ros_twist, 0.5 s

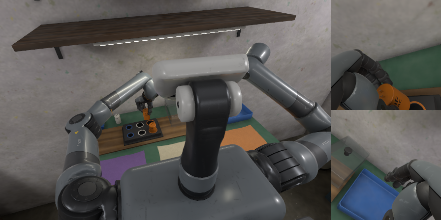R 499 -345 291, 0 0 -100, 100 0 0, 96, tips 17 -13 122, 29 106 124, 6 107 125, -18 107 121. L 678 22 120, 1 0 -100, -86 -52 0, 31, tips 17 -21 124, 26 -69 125, 6 -69 124, -14 -42 56. Base. Camera -110 88 715, 78 -17 -61, -25 -97 -4

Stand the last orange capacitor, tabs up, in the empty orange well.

right_twist: {linear: {x: 0.000, y: 0.000, z: 0.000}, angular: {x: 0.00, y: 0.00, z: 0.00}}
right_gripper: {position: 0.096}
right_thumb: {thumb_x: 0.000, thumb_y: 0.000, thumb_z: 0.000}
right_index: {index_x: 0.000, index_y: 0.000, index_z: 0.000}
right_middle: {middle_x: 0.000, middle_y: 0.000, middle_z: 0.000}
right_ring: {ring_x: 0.000, ring_y: 0.000, ring_z: 0.000}
left_twist: {linear: {x: -0.019, y: -0.028, z: -0.031}, angular: {x: -0.01, y: -0.01, z: 0.12}}
left_gripper: {position: 0.016}
left_thumb: {thumb_x: 0.000, thumb_y: 0.000, thumb_z: 0.000}
left_index: {index_x: 0.000, index_y: 0.000, index_z: 0.000}
left_middle: {middle_x: 0.000, middle_y: 0.000, middle_z: 0.000}
left_ring: {ring_x: 0.000, ring_y: 0.000, ring_z: 0.000}
cmd_vel: {linear: {x: 0.000, y: 0.000}, angular: {z: 0.000}}
